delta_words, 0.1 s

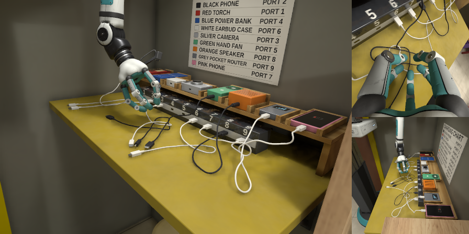R -68 221 725, 54 76 -35, -71 20 -67, 33, tips 0 -24 147, 23 -8 147, 14 20 147, -14 20 146, -23 -8 146. Base. Camera 300, 2 34 94, 100 -5 0

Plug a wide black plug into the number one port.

R right 3 near 13 cw 9t500500500i500500500m500500500r500500500l500500500
